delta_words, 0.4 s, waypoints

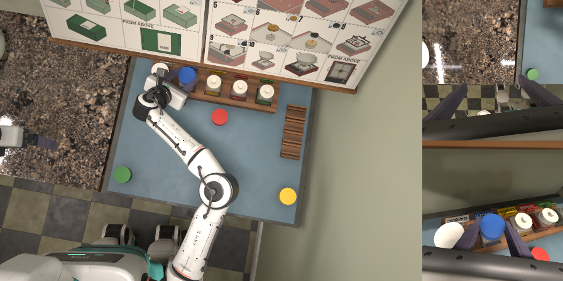R -73 1024 375, 39 70 61, 85 -1 -53, 57. L -500 879 120, 0 100 0, 100 0 -2, 128. Base. Camera 1158, 1 99 15, 100 -1 0

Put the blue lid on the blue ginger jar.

R down 2 near 1 cw 24 close 10 L right 0 tipaway 0 B500500500
